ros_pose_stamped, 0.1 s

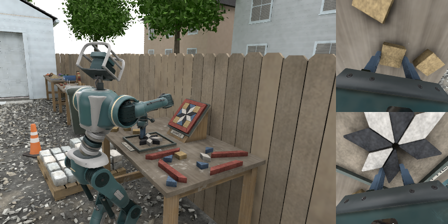R 408 48 45, 0 0 -100, -87 -50 0, 40. L 486 346 37, 0 0 -100, -90 43 0, 58. Base. Camera -683 -1189 623, 72 65 -23, 68 -74 3
right_pose: {position: {x: 0.4081, y: 0.0479, z: 0.0455}, orientation: {x: 0.865, y: -0.501, z: 0.001, w: 0.002}}
right_gripper: {position: 0.0400}
left_pose: {position: {x: 0.4857, y: 0.3462, z: 0.0375}, orientation: {x: 0.534, y: -0.845, z: -0.001, w: 0.000}}
left_gripper: {position: 0.0577}
base: {forward: 0.0000, left: 0.0000, turn_left: 0.000}

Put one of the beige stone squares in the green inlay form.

right_pose: {position: {x: 0.4081, y: 0.0479, z: 0.0455}, orientation: {x: 0.866, y: -0.501, z: 0.002, w: 0.002}}
right_gripper: {position: 0.0500}
left_pose: {position: {x: 0.4857, y: 0.3461, z: 0.0375}, orientation: {x: 0.534, y: -0.845, z: 0.000, w: 0.000}}
left_gripper: {position: 0.0517}
